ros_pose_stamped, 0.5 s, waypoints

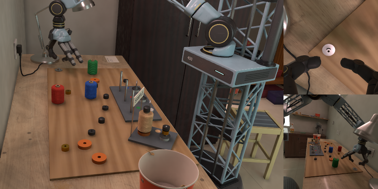R 677 -544 74, -1 2 -100, -50 87 2, 42, tips 0 -33 158, 30 124 157, 0 32 160, -30 124 157. Camera 1171 1009 623, -52 -75 -41, -85 52 11
pose: {position: {x: 0.6770, y: -0.5444, z: 0.0737}, orientation: {x: 0.256, y: -0.967, z: -0.012, w: 0.001}}
gripper: {position: 0.0417}
thumb: {thumb_x: 0.0000, thumb_y: -0.0333, thumb_z: 0.1578}
index: {index_x: 0.0303, index_y: 0.1244, index_z: 0.1570}
middle: {middle_x: 0.0000, middle_y: 0.0317, middle_z: 0.1600}
ring: {ring_x: -0.0303, ring_y: 0.1244, ring_z: 0.1569}

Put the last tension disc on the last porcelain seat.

pose: {position: {x: 0.6808, y: -0.5485, z: 0.0131}, orientation: {x: 0.256, y: -0.967, z: -0.007, w: -0.001}}
thumb: {thumb_x: 0.0000, thumb_y: -0.0320, thumb_z: 0.1579}
index: {index_x: 0.0303, index_y: 0.1251, index_z: 0.1565}
middle: {middle_x: 0.0000, middle_y: 0.0307, middle_z: 0.1600}
ring: {ring_x: -0.0303, ring_y: 0.1245, ring_z: 0.1569}
